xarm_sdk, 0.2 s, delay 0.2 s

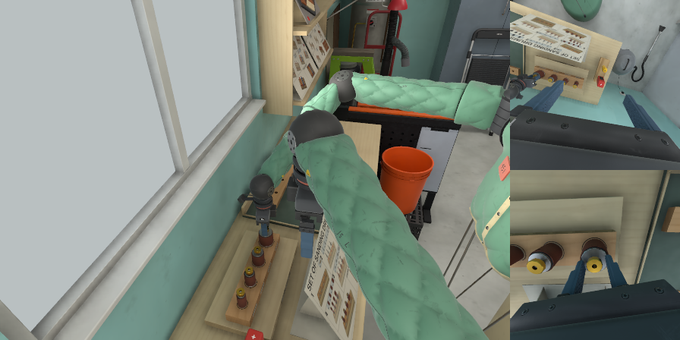R 824 -60 145, -1 -1 -100, 14 -99 1, 37. L 619 319 583, 0 0 -100, 0 100 0, 110. Base. Camera 581 770 1058, 25 -77 -59, -96 -26 -6
right.set_servo_cartesian([823.5, -60.3, 144.9, 179.7, 0.5, 7.9])
right.set_gripper_position(289)
left.set_servo_cartesian([619.1, 318.5, 582.9, 180.0, -0.1, -179.9])
left.set_gripper_position(850)
base.move(0.0, 0.0, 0.0)

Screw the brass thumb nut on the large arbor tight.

right.set_servo_cartesian([823.7, -59.6, 145.9, 180.0, 0.3, 57.4])
left.set_servo_cartesian([619.0, 318.8, 582.7, 180.0, -0.2, -180.0])
